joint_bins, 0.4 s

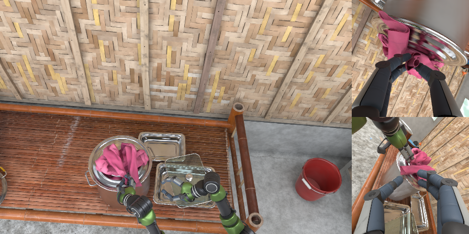R joints -48 37 103 41 -106 24, 439 359 404, 29 91 -28, 69 1 72, 30, tips 0 -24 146, 12 23 146, -12 23 147. L joints 45 11 135 -9 -89 -86, 491 554 342, 89 16 -42, -31 89 -33, 0, tips 0 6 146, 12 -7 148, -12 -6 147. Torso joints 297. Camera -176 384 1783, 60 -3 -80, 4 -100 7

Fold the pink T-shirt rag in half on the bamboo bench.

129 127 131 132 127 139 60 128 128 128 128 128 128 128 128 128 116 122 131 107 132 126 0 128 128 128 128 128 128 128 128 128 128
